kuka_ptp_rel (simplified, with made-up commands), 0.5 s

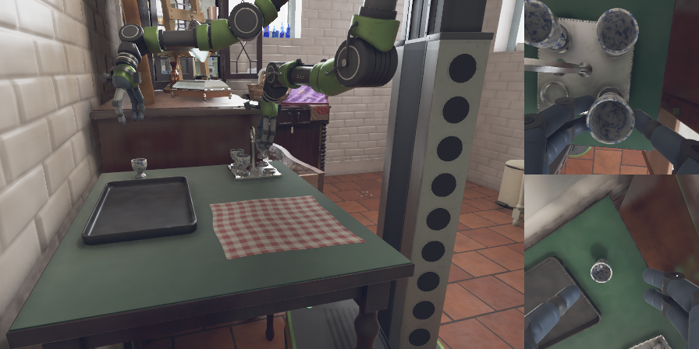R joints -1 44 44 40 -80 98, 726 -146 184, 0 0 -100, -21 -98 0, 65, tips 0 -42 145, 12 40 146, -12 41 146. L joints -64 6 87 1 -52 164, 320 -214 91, 17 5 -99, 23 -97 -1, 35, tips 0 26 145, 12 -26 146, -12 -26 147. Torso joints 724. Base. Camera 365 911 320, -4 -96 -29, -100 4 0

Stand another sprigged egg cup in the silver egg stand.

R: PTP_REL {A1 0.02, A2 0.10, A3 -0.22, A4 0.02, A5 0.07, A6 -0.08}
R: GRIP(65.6)
L: PTP_REL {A1 0.08, A2 0.08, A3 -0.37, A4 0.09, A5 0.28, A6 -0.11}
L: GRIP(20.6)
